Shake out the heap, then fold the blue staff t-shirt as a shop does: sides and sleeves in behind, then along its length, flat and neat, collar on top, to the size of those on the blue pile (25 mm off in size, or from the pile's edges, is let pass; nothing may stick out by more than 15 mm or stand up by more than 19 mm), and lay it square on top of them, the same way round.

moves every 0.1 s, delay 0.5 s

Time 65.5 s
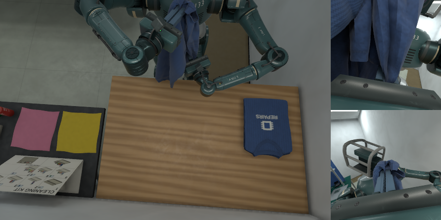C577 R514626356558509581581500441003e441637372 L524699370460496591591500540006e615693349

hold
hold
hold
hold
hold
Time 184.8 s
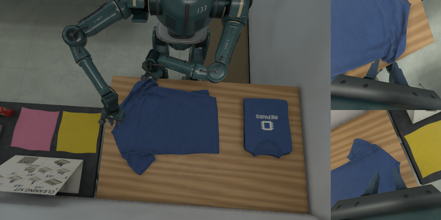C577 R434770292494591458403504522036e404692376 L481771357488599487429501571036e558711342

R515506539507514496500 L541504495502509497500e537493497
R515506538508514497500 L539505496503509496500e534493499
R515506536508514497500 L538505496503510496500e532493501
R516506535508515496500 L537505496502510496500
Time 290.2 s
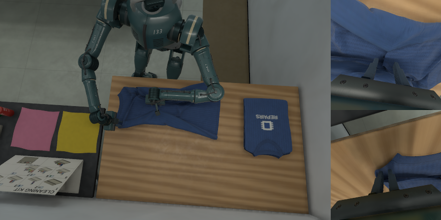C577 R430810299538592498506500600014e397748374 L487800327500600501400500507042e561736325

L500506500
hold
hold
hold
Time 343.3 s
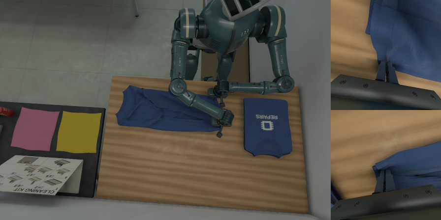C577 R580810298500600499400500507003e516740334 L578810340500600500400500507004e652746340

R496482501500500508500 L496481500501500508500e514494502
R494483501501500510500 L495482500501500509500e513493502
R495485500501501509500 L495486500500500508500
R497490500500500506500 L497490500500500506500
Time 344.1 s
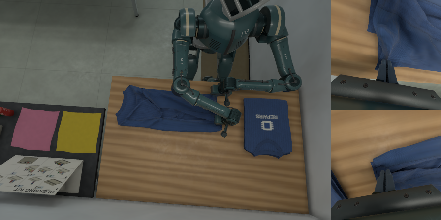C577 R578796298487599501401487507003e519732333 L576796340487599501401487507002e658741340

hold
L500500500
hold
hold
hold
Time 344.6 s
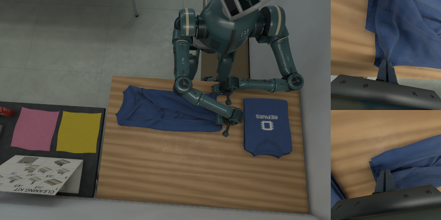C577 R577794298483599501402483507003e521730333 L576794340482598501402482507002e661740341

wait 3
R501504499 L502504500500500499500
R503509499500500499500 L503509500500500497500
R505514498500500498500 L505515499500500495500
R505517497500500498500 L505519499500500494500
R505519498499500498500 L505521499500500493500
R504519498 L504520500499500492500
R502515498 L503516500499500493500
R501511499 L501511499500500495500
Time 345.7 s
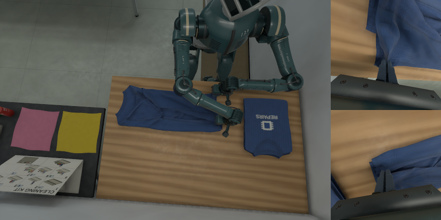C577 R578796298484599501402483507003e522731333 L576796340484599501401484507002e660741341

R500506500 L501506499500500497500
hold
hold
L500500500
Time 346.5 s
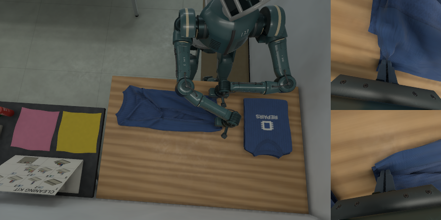C577 R580807297486599500401486507003e524737333 L579808339500600500400500507002e654744340

R505498499
R506497499
R506495499
R504494499
R503495499
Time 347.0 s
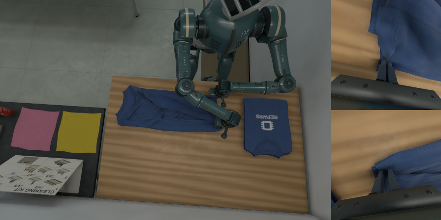C577 R580807296486599501401486507018e525737333 L579808339500600500400500507002e654744340

R502496500
hold
R500499500
hold
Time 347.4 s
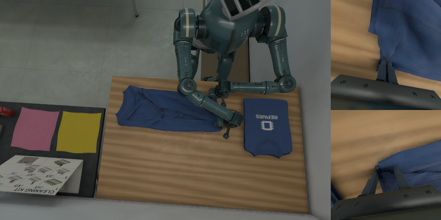C577 R583806296486599501401486507046e527737333 L579808339500600500400500507002e654744340

hold
hold
R499502500500500500506
R499505500
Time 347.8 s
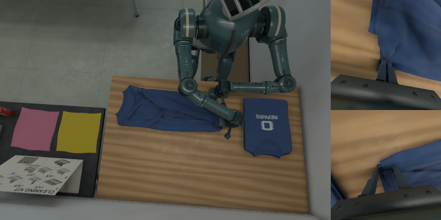C577 R584804296486599501401486507046e528736333 L579808339500600500400500507002e654744340

R498508500
R498510500
R499510500
R500510500
R500508500
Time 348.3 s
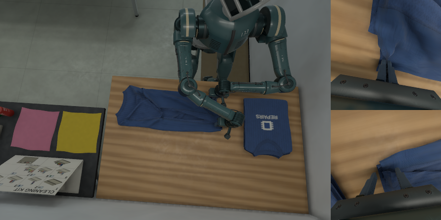C577 R583804296486599501401486507052e528736333 L579808339500600500400500507002e654744340

R500506500
R500503500
hold
R500501500
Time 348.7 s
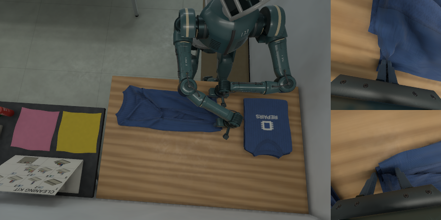C577 R583808296486599501401486507052e528738334 L579808339500600500400500507002e654744340

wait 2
R498502500500500501490
R495503500500500502490
R493503500500500504490
R490503500500500505490
R489503500501500506490
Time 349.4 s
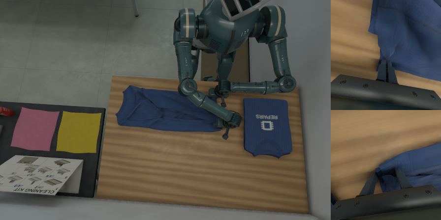C577 R583810296486599501401486507051e528739334 L579808339500600500400500507002e654744340

R489503500501500506490
R490504500500500505490
R490503500500501504490
R492504500500501503490
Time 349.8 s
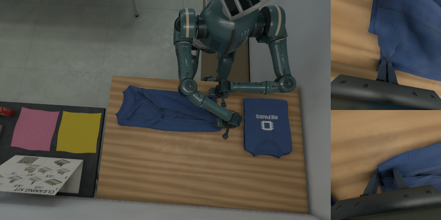C577 R582811296485599501401485507039e528739334 L579808339500600500400500507002e654744340

R496503500500500502493
R498503500500500501494
hold
hold
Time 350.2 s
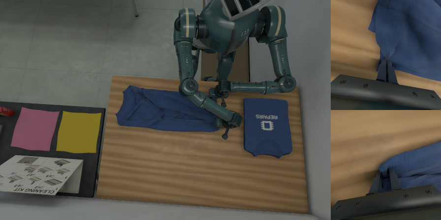C577 R580811296479598501402479506021e529739334 L579808339500600500400500507002e654744340

hold
hold
hold
R500500501500500501500 L500497500500500502500
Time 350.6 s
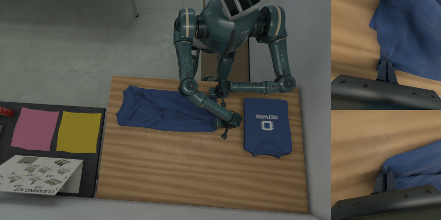C577 R578811296476597501403476507007e529738334 L579808339500600500400500507002e654744340

R501495501501500502500 L500494500500500504500
R502488500501500503500 L500490500501500507500
R501482500500500504500 L499487501501500509500
R501480500500500504500 L499486501501500510500
R500481500500500504500 L498485501500500510500
R499481500500500504500 L498484501500500510500
R498480501500500503500 L497483501501500510500
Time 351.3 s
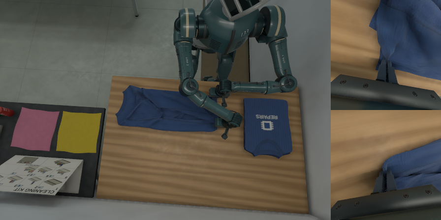C577 R578810296475597502403475507007e530738334 L579807339498600500400498507002e655744340

R497480501501500503500 L496483501501500511500e515497506
R495481500501500504500 L495483501501500510500
R496485500 L496486501501500508500
R497490500500500502500 L497490501500500506500
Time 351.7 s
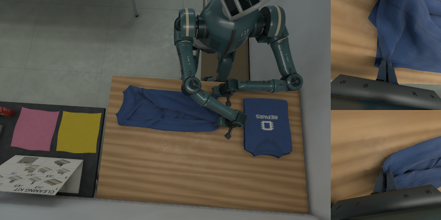C577 R578802296469595502405469507007e533734333 L578800340483598501402483507002e663744342

R497495500 L498494500
hold
R500500500
hold
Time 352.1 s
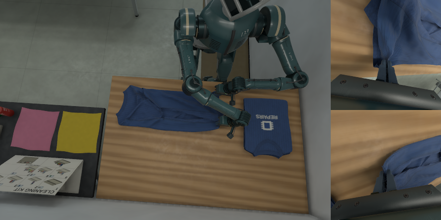C577 R577793296464593503407464507007e533729333 L577793340468595502406467506002e669743345

hold
hold
hold
hold
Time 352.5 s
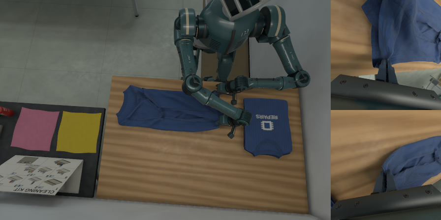C577 R576790296463593503407463507007e533727333 L576790341463593502408463506002e671743345

hold
R501503500 L501504500500500499500
R501507500 L502510500500500497500
R502512500 L503515499500500494500
R503516500 L504518499500500492500
R503517500 L504520499500500492500
R503516499 L503520500499500492500
R503516499 L503520500499500492500
R502516500 L503519500500500492500
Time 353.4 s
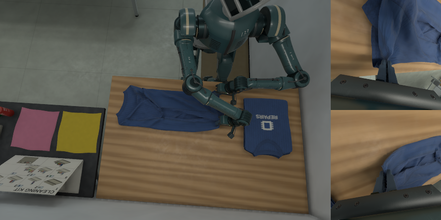C577 R576792296463593503407463507007e533728333 L576792341465594502407465506002e671744345

R501513500 L503516500500500494500
R501509500 L502511501499500496500
R501504500 L501506500
L500501500500500499500
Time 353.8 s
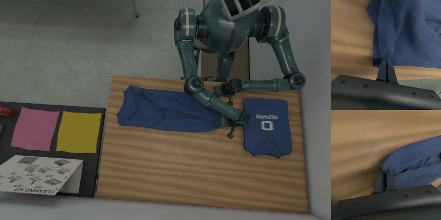C577 R577798296463593503407463507007e536732334 L578799340475597502404475507002e666745344

hold
hold
L500500500
hold
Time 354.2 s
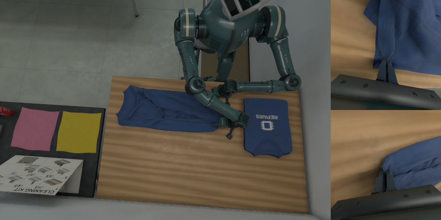C577 R578804296463593503408463507007e538735334 L579807340485599501401485507002e662747343

hold
L502499500500500500540
L505498500500500500540
L506496499500500500540
L507494499500500500534
L507493499
L506492499
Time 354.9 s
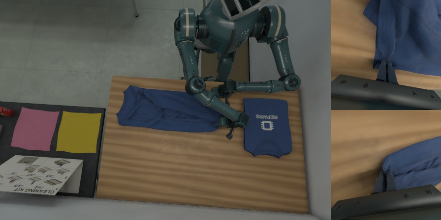C577 R578805296463593503407463507007e538735334 L579808340486599501401486507002e662747343

L505493499e503491499
L503494499e502493499
L501497500
hold
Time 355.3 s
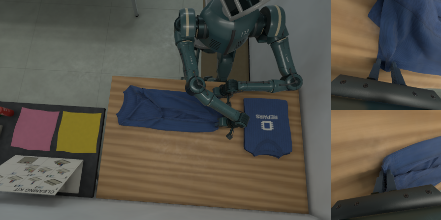C577 R578805296463593503407463507007e538735334 L581806340486599500401486507032e664746343

hold
hold
hold
hold
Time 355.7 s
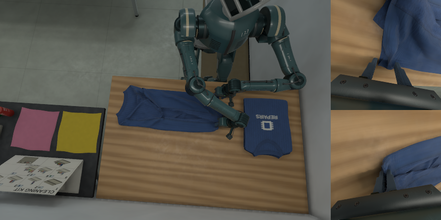C577 R578805296463593503407463507007e538735334 L583803339486599500401486507048e666743343

hold
L499502499500500499497
L499505498500500498500
L499509497500500497500
L499511497500500497500
L499512499500500498500
L500512500500500498500
L500510500
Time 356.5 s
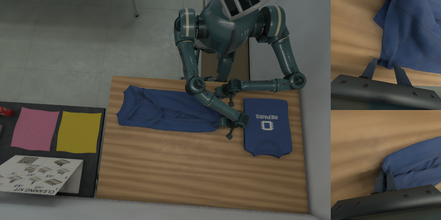C577 R578805296463593503407463507007e538735334 L583803340486599501401486507048e666743343

L500507499
hold
hold
hold
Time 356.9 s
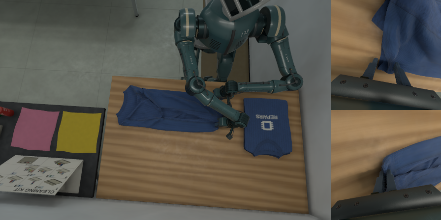C577 R578805296463593503407463507007e538735334 L583807338490600501401490507045e663745342

L498502500500500503460
L496502500500500505460
L492502501500500506460
L489502501500500506490
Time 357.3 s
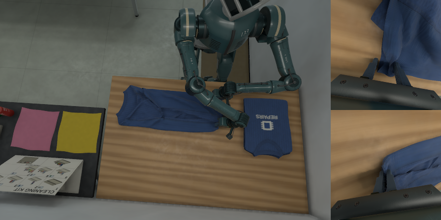C577 R578805296463593503407463507007e538735334 L583810338492600500401492507045e662746342

L489502501501500506490
L491502500501500505492
L494502500500500504490
L495503500500500503490
L497503500500500502490
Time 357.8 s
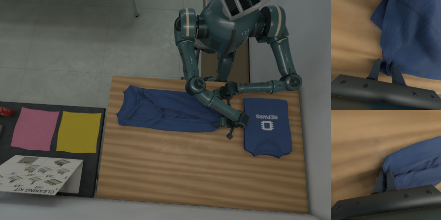C577 R578805296463593503408463507007e538735334 L582810338488599500401488507024e663747343

hold
L498502500500500501490
L498502500500500500493
L499502500500500500495
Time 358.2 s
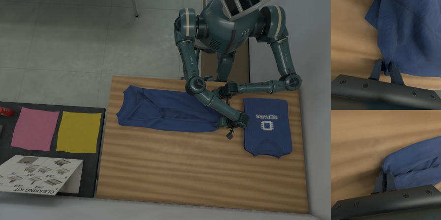C577 R578805296463593503408463507007e538735334 L579810339482598501402482507024e664748344

L500501500
hold
hold
hold
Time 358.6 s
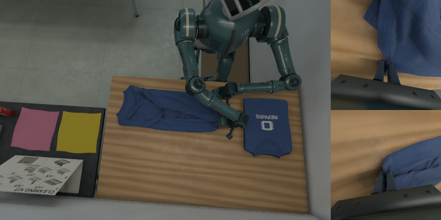C577 R578805296463593503407463507007e538735334 L579810339481598501402481507010e664749344

L500501500500500500490
hold
hold
R500498500 L501497500500500501500
R500494500 L502493501500500502500
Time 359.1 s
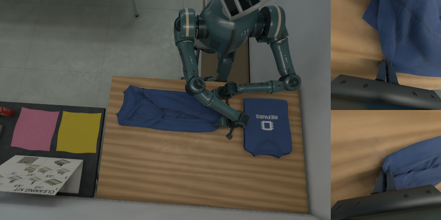C577 R578805296463593503407463507007e538735334 L578810339481598501402481507004e663749344

R500490500 L502487501500500503500
R499487500 L501483501501500504500
R499486500 L501481500501500505500
R499487500 L500481501500500505500e510492502
R498487500 L499482501500500505500e508491501
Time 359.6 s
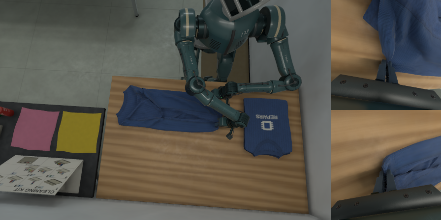C577 R578804296463593503407463507007e538735334 L579809339480598501402480507004e664749344

R497487500 L497481501501500505500
R497487501 L497481501501500505500
R497487501 L496482502500500505500
R496490500 L496485502500500505500
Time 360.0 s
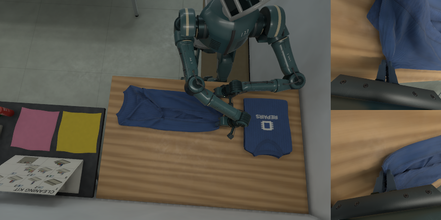C577 R578799296463593503407463507007e536732334 L579802339473596502404473507004e668747345

R497493500 L497490501
L499495500500500502500
R500499500
hold
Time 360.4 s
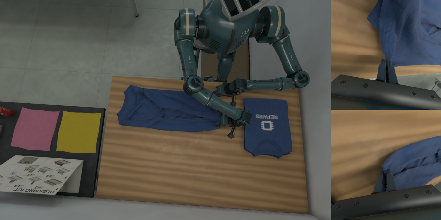C577 R577794296463593503407463507007e534729333 L578795340467594502406467507004e671744345

hold
hold
hold
hold
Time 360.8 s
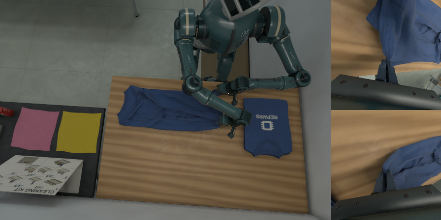C577 R576790296463593503407463507007e533727333 L577790340462593502408462507004e672743346

hold
R497496500500500499500 L497496500
R493490501500500497500 L493492500500500501500
R488485501499500495500 L489488501
R485482501499500494500 L487484501501500502500
R484480501500500494500 L485483500501500503500
R484480501500500494500 L485483500500500503500
R484481501500500494500 L485483501
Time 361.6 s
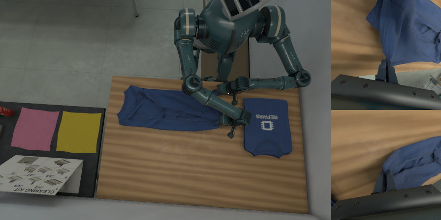C577 R576790296463593503407463507007e532727333 L577790340462593502408462507004e672743346

R483481502500500494500 L484483501500500502500
R482482502500500494500 L484483501500500503500
R482482501500500494500 L484484501
R483482501500500493500 L484484501500500502500
